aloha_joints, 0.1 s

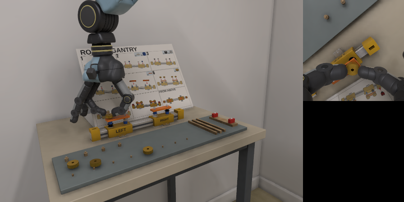R joints 26 65 7 60 -7 55 -18, 865 -338 69, 0 0 -100, 100 -2 0, 17, tips 0 -23 158, 30 99 175, 0 18 160, -30 99 175. Torso joints 620. Camera 618 261 272, 18 -95 -26, -98 -17 -5
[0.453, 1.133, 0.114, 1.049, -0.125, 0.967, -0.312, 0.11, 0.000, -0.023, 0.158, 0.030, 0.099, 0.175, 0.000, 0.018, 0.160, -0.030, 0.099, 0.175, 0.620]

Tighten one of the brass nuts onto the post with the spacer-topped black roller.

[0.480, 1.137, 0.172, 1.048, -0.188, 0.971, -0.559, 0.12, 0.000, -0.023, 0.158, 0.030, 0.099, 0.175, 0.000, 0.018, 0.160, -0.030, 0.099, 0.175, 0.620]
